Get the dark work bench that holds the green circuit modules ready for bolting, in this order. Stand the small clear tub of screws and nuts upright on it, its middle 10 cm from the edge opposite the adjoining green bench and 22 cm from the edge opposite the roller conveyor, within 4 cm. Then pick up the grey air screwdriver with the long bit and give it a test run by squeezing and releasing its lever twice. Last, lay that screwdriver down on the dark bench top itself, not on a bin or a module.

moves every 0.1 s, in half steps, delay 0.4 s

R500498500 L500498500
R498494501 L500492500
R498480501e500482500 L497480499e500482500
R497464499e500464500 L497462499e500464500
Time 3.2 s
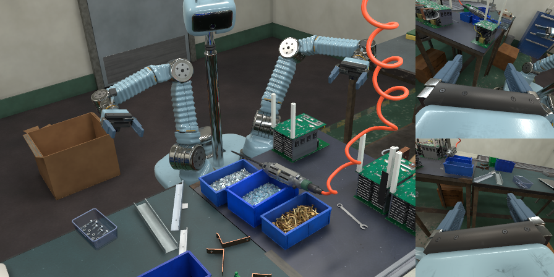C530 R422683582550514415421467448094e462665671 L615676637441522422420497560094e583673726

R499448498e500452500 L498448501e500452500
R499442498e500454500 L500440500e501452497
R500444500e501456502 L500444500e501454497
R498454501e500456500 L497452499e500456500
R498456501e500456500 L498456501e500456500
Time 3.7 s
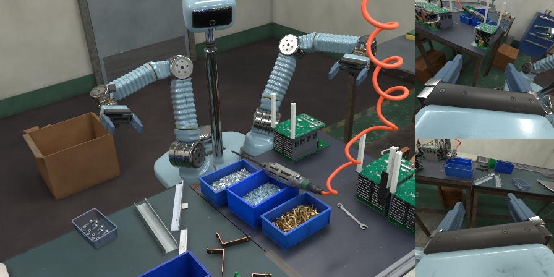C530 R422678582550514414421467448094e462662671 L615671637441522422420497560094e583670726

R498458501e500456500 L498456501e500456500
R500464500e500456500 L499464498e501458502
Re497468499 L499478498e501470504
hold
R497498499
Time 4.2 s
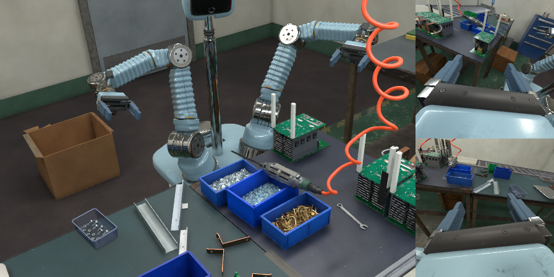C530 R422666583550514414421467448094e462651671 L615658638441522422420497560094e583658726

hold
hold
hold
hold
R492496495
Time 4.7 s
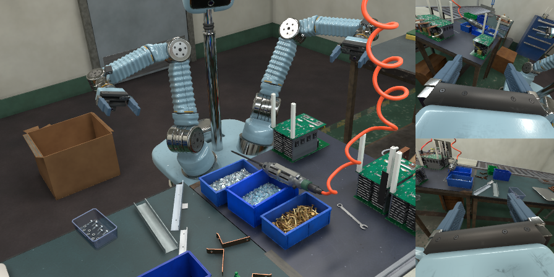C530 R422662582550514415421467448094e462644671 L615655637441522422420497560094e584652726

R481492489502502496500
R465488480504504495500
R450484468506506494500
R438482457507506493500e460484442
R430482443509506492500e453484428
R422484431511508491500e445488416
R419486419512508492500e440494408
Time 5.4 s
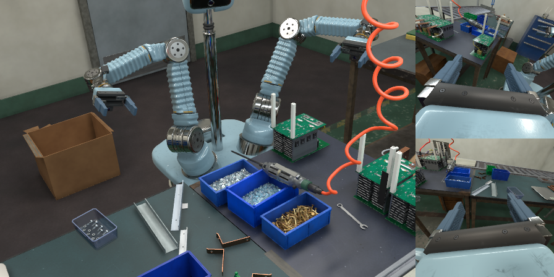C530 R418661580549514414420470449094e459644668 L615655637441522422420497560094e584652726

R421490408513506494500e439502399
R430498395516506495500e439510392
R439506384516504495500
R451512374517502496500
R467522369515498497500
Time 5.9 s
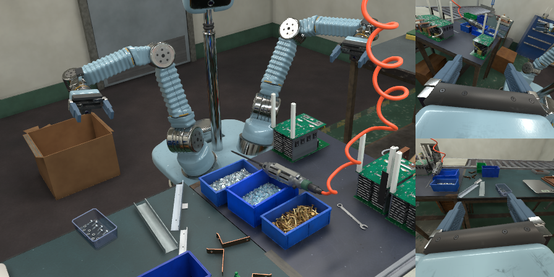C530 R401657565546519413415479451094e446640649 L615655637441522422420497560094e584652726

R486530368516496499500
R503538369514492500500
R520542373516490502500e478556393
R532546381514490500500e488558401
R544548395513488501500e495556415
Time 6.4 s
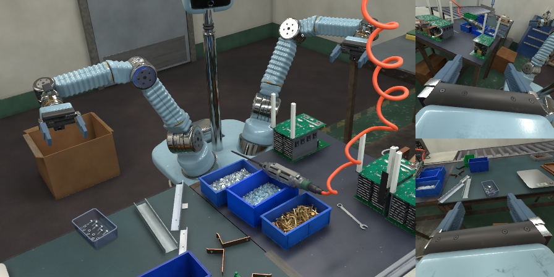C530 R387660536546530417415490449094e432646619 L615655637441522422420497560094e584652726

R545546411511488502500e496554431
R546542427508490502500e500544441
R541534445507492500500
R533524462504494499500
R519512478503496501500
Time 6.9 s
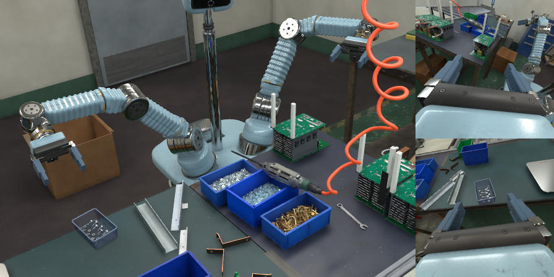C530 R393672505553542427420497440094e426661593 L615655637441522422420497560094e584652726

R509504492
hold
hold
hold
hold
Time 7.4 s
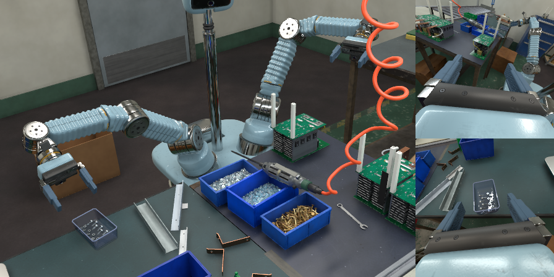C530 R402680492558547433424500434094e426669583 L615655637441522422420497560094e584652726

hold
R499494503
R498492504
hold
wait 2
R508510497509500506500
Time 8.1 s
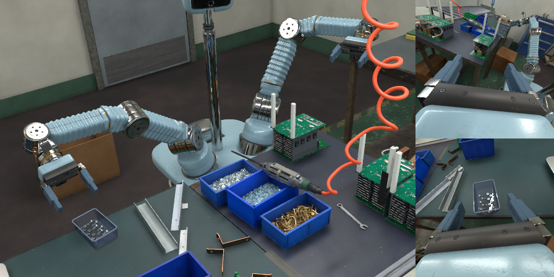C530 R402680492558547433425500434094e426669583 L615655637441522422420497560094e584652726

R513524491517502515500
R522542479522502519500
R529550471521502517500
R530550469515500512500
R527540473508500509500
R521532477
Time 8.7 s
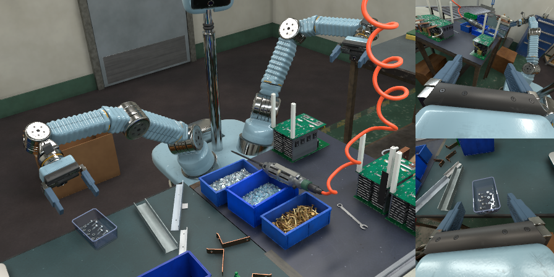C530 R403683491555554436424500435094e427670582 L615655637441522422420497560094e584652726

R517522482
R509512492
R503502498
hold
hold
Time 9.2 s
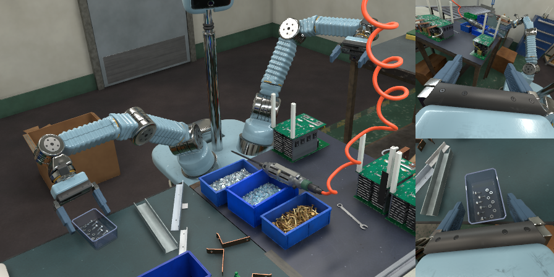C530 R410695483549566442424500435094e432672576 L615655637441522422420497560094e583652726

hold
R501496502500500500496
hold
R501496502500500500496
hold
R499496503500500500496
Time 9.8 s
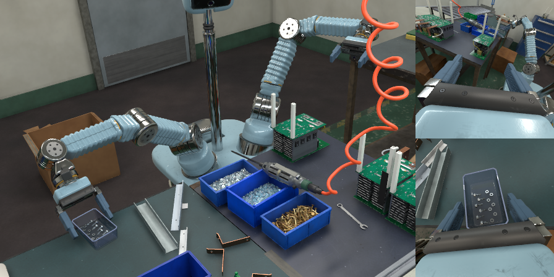C530 R411697482549566442424500435094e433673576 L615655637441522422420497560094e584652726

hold
R498496501500500500496
hold
R501496502500500500496
R501496502
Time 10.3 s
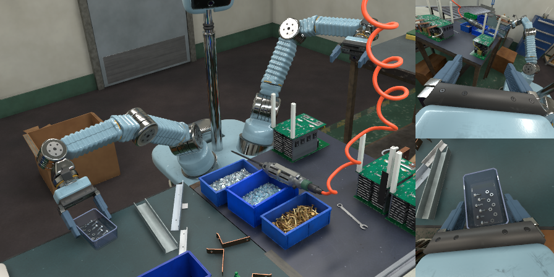C530 R411697482549566443424500435082e433673576 L615655637441522422420497560094e584652726

R501496502500500500496
hold
hold
hold
R509480511
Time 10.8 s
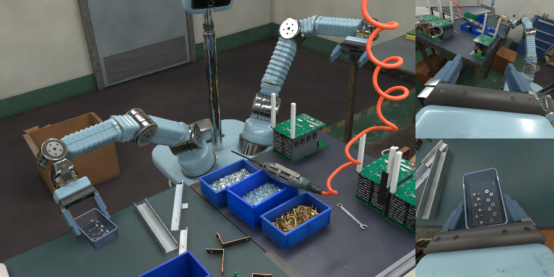C530 R411697482549566443424500435077e433673576 L615655637441522422420497560094e583652726

R521462517500498500500
R539444527500492500500
R557440532500484500500e527470516
R579440534500476500500
R598446534500468500500
R604454532500464500500 L499498503
R609460532500460500500
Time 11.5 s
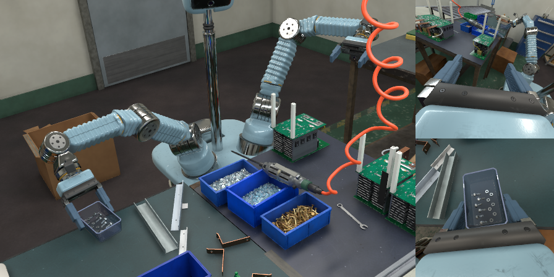C530 R415691485550566444425500434077e435669578 L615655637441522422420497560094e584652726

R611464531500462500500
R612468530502462499500
R612470530501466497500
R612472530499470498500
R612470532500474500500
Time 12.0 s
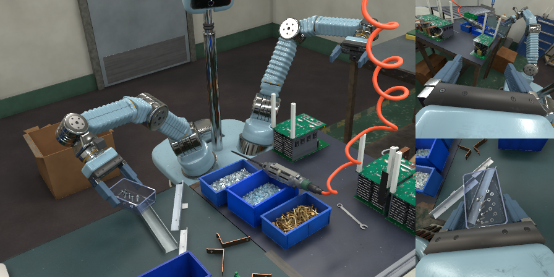C530 R439679493563566459445499416077e443662582 L615655637441522422420497560094e583652727

R610470533500476500500
R609472532500480500500e543482515
R607472533500482500500
R607472533500486500500
R607472533500486500500
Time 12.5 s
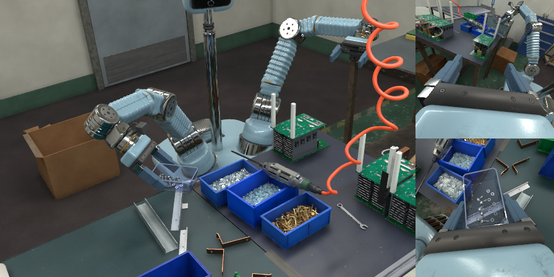C530 R467672500572566478470500404077e451657584 L615655637441522422420497560094e583652727

R606470531500488500500
R606472531502490499500
R607474533501492497500
R607476533499492498500
R607478533499490498500
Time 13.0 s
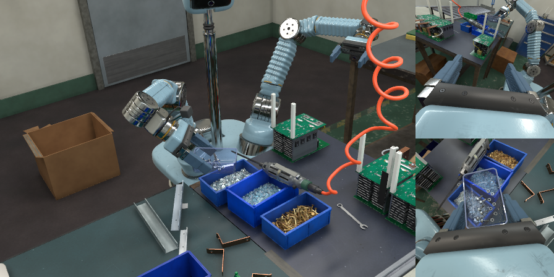C530 R495666508574566489485500401077e461653589 L615655637441522422420497560094e583653727

R607484533500490500500
R608490534500490500500
R609494536499490498500e554504506
R608502534499490498500
R606510534499490498500
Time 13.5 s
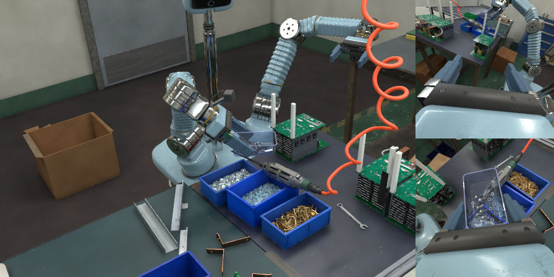C530 R522660516575566495493500400077e470651592 L615655637441522422420497560094e583653727

R604522535502490499500
R599534536502488499500
R594548534499488498500
R586558533499488498500
R581564533500488500500
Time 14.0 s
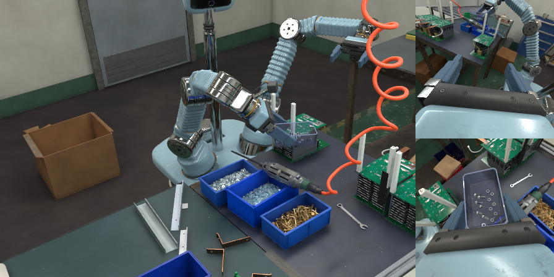C530 R550660524575566501502500400077e483652594 L615655637441522422420497560094e583653727

R577568531500490500500
R571570528500492500500
R561570527499494498500e537510509
R543564522499496498500e529506512
R527556516500498500500
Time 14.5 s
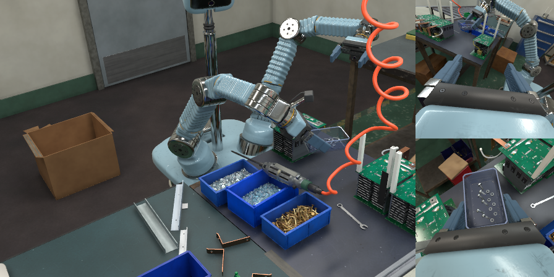C530 R574674533574566510513500401077e493655595 L615655637441522422420497560094e583653727

R513544508
R506534506
R502518503
hold
hold
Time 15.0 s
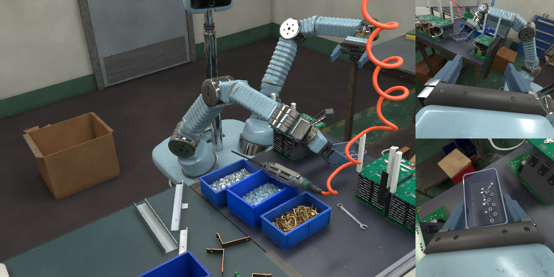C530 R589691539574566513518500402077e501657598 L615655637441522422420497560094e583653727

hold
hold
hold
R496496498
hold
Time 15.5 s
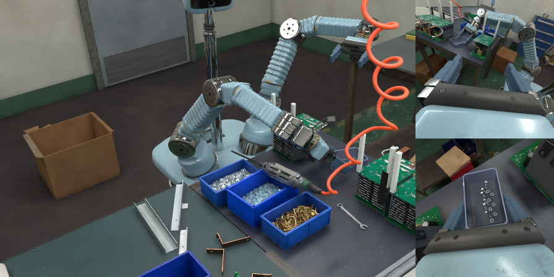C530 R590696540574566513518500402077e501657598 L615655637441522422420497560094e583653727

hold
hold
R498498501500500500516
hold
hold
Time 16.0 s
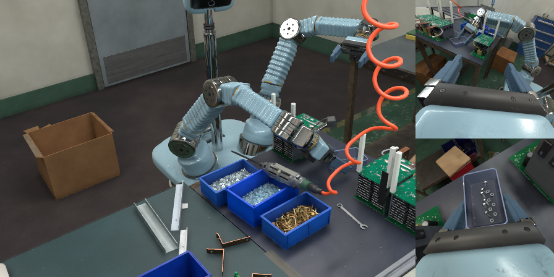C530 R590696539574566513518500402077e501657598 L615655637441522422420497560094e583653727

hold
R494486499
R492468495500502500500
R483450489502508499500
R475436480504514499500
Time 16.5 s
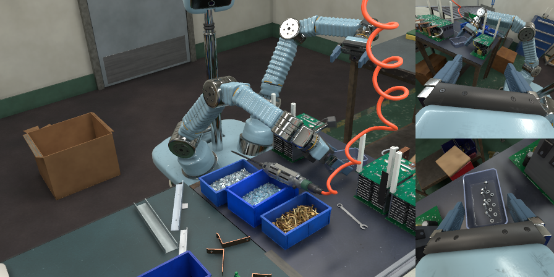C530 R590696539574566513518500402093e502657598 L615655637441522422420497560094e583653727

R462426467507522500500
R450424456511528502500
R441428450513532501496
R439432447512534500500
R437438448512536500496
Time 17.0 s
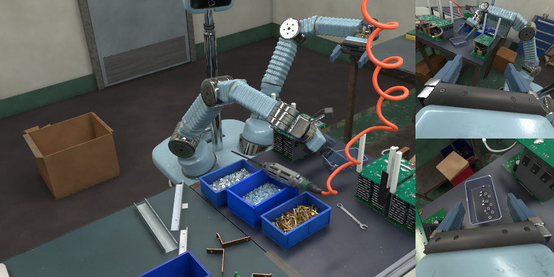C530 R587688537574566511513502401093e500656598 L615655637441522422420497560094e583653727

R436442449512536500500
R432450451512538500496
R433456455510536501500
R430462462507536503500
R428468470506538506500
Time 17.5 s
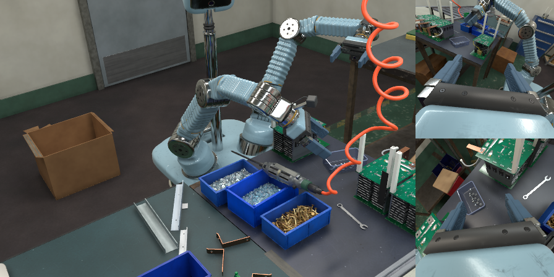C530 R572669523574567495482513403085e495656595 L615655637441522422420497560094e583653727

R426476479504538507500
R425484484504536509500e490478533
R424490490504536509500
R424496497503536512500
R426502503503532515500
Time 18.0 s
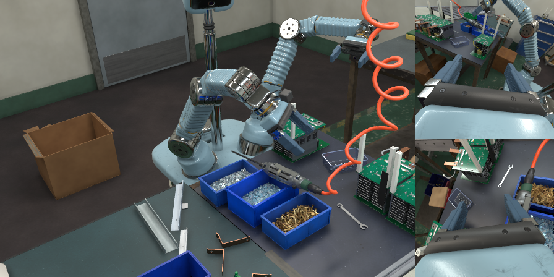C530 R555660513568569476451519415081e490654594 L615655637441522422420497560094e583653727

R432508509503530515500
R449508509502522511500
hold
hold
R498498501
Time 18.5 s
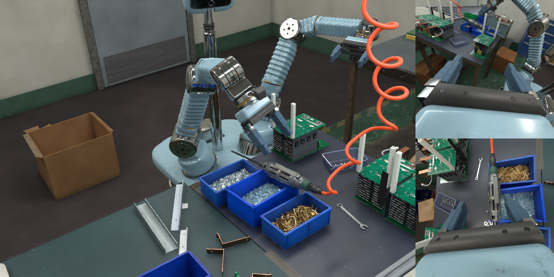C530 R536659512551576460426515434081e486648604 L615655637441522422420497560094e583652727

hold
hold
hold
hold
R499498503
hold
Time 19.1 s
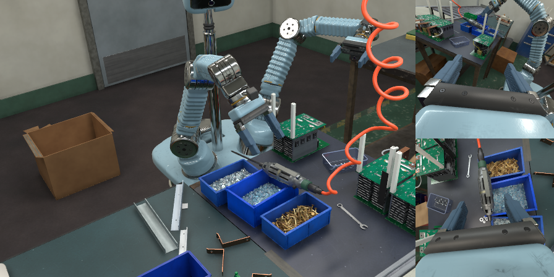C530 R532661513546578457421513440081e485645609 L615655637441522422420497560094e583652727

R498498501
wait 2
R512520485501500502492
R526544471501502502486
R534560461
R533560462499502498497
R529552467
R523542473
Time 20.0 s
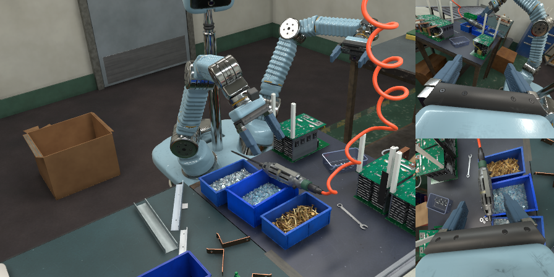C530 R533662512545578458421513439073e486646608 L615655637441522422420497560094e583652727

R519532481
R513524487
R507512493500500500500
R501502497500500500497
hold
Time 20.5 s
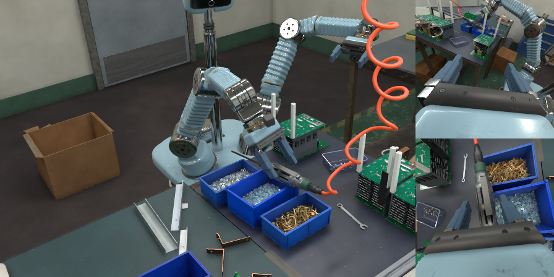C530 R541676503545579457421513441064e492651602 L615655637441522422420497560094e583652727

hold
R498496501500500500460
R498496501500500500460
R498498501500500500460
R499498503500500500490
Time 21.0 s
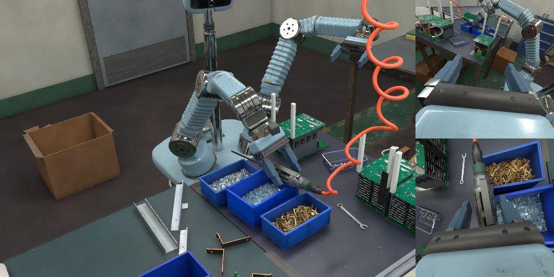C530 R543680501545579457421513441061e494652601 L615655637441522422420497560094e583652727

R498498501500500500490
R498498501499500498490
hold
hold
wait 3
R498482504 L476498475493506493500
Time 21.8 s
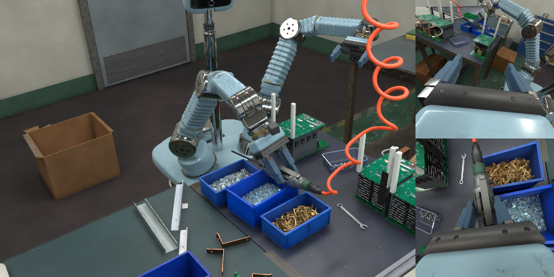C530 R543680501544579457420512441041e494652601 L615655637441522422420497560094e583652727

R494466506 L455500446485512484500
R492450510 L438500423480518477500
R489444512499498498500 L434500421476518475497
R489440517 L432498418475516473500
R489442519501496497500 L433496419475514473500
R488446522 L433492419475514473500
R488450522499496498500 L434490421474514474497
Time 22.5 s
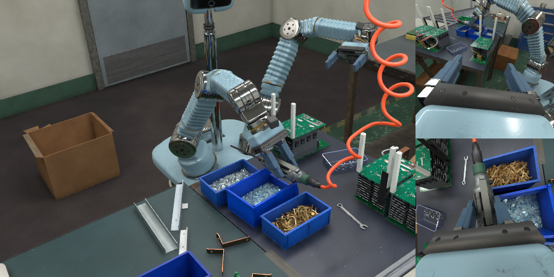C530 R542675502544579457420513441041e494652600 L607656626436521426426513567093e584651723

R487450528499494498500 L435486423474512471500
R486450530501494497500 L434484424474510471500
R485454531501494497500 L436482427474510471500
R484456534499494498500 L439480428474510471500
R485458539499492498500 L440476429473508470500
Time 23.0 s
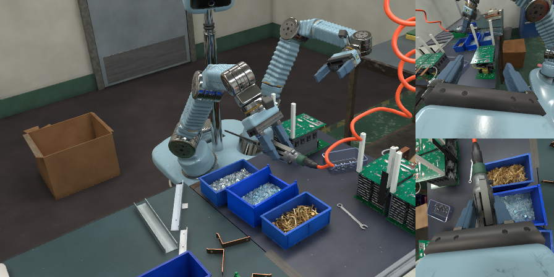C530 R540663507546579459422513438041e491652599 L591655605432521430442543569088e583647711

R484458541501492497500 L439474432475506469497
R486460540501492497500 L440472434476506470500
R486460540501490497500 L441472436476504470500e465490449
R487462539501490497500 L444468439477504468500
R487464539501490497500 L442464440477504468500
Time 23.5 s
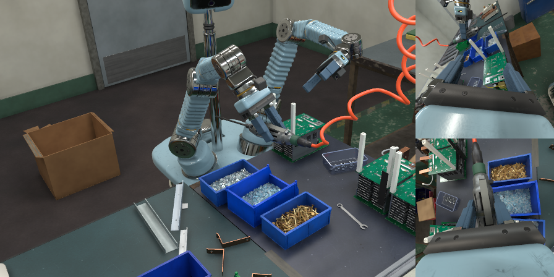C530 R536653515549579462426514434041e487649602 L575650586432524431463570561088e577643697

R489468538501490497500 L446464442478504466500
R490468540501488497500 L447464444478504466497
R490470540502488496500 L447460444478502466500
R492470539502488496500 L448460446481502467500
R493472540501488497500 L447458448483502466500
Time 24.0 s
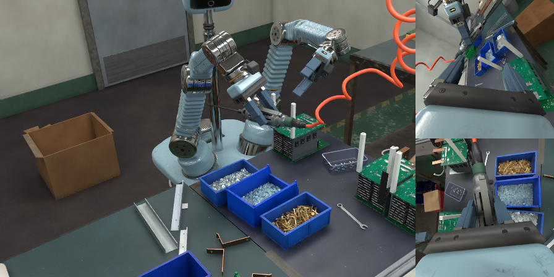C530 R533645524553578468432516428041e482646605 L561643569436529429488588547085e569640685

R495474539501488497500 L448456450483502466500
R493476538501488497500 L453456457484502468500
R495478532501490497500 L463464465487500473497
R497484521502494499500 L480476480492500484500
hold
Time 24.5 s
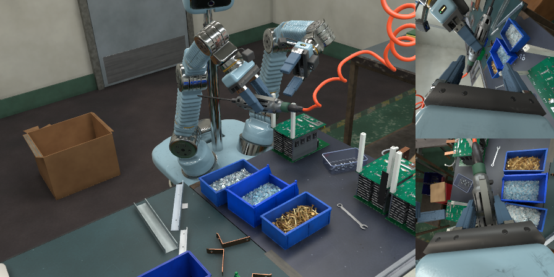C530 R531640533558578475440519422041e478645607 L547634554444536426518593532082e560641671

hold
hold
R499492503499500498500
hold
R499494506
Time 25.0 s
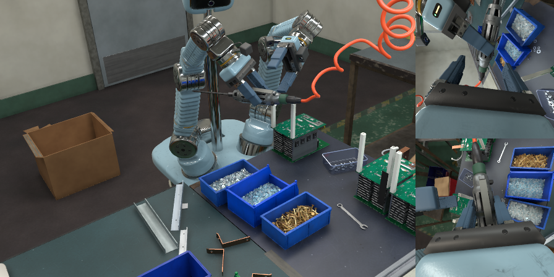C530 R530637538560578479445521419041e476644607 L541628548449540424533591525082e554644660

R499494506
hold
hold
hold
hold
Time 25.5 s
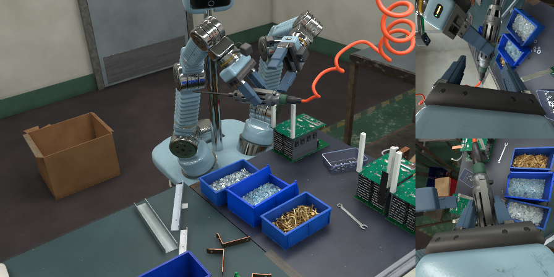C530 R530638538560577479445521419041e476644607 L541628548449539424533591525079e554644661

hold
R500492507e506498506 L501494504
Re506498506 L500492507
hold
L501496504
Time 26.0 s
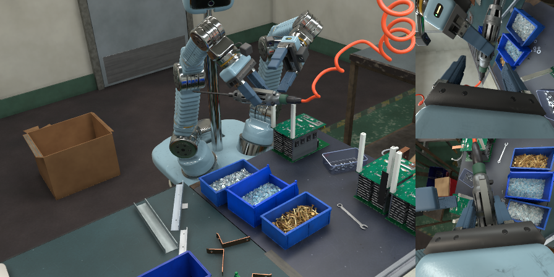C530 R530637538560577479445521419041e476644608 L541628548449539423533591525079e554644661

hold
hold
L485510477502500499497
L472524449505502497500
L462532434504502495495
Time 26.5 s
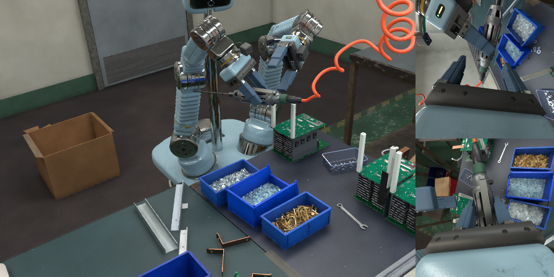C530 R530637538560577479445521419041e477644609 L541628548449539423533591525079e554644661

L464530440501502497492
L467524452
L476518463500500500500
L485508481
hold
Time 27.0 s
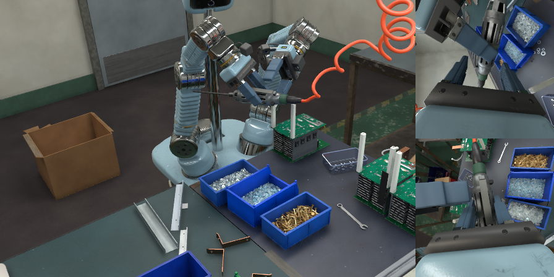C530 R531637538560577479445521419041e477644608 L536633538449543425535590527068e552649651

hold
hold
R501492504
L501496504500500500469
hold
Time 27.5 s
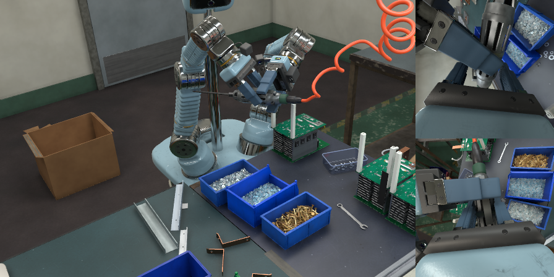C530 R530637538560577479445521419041e477644609 L531637531449543425536589527068e551654642

hold
hold
hold
hold
hold
hold
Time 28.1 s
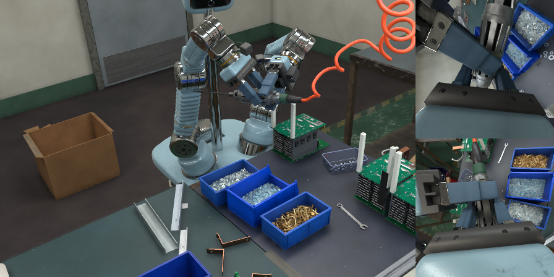C530 R531637538560577479445521419041e477644608 L532637531449543425536589527047e551654642

L499496503
hold
L499496503500500500519
hold
R500494507499498498500
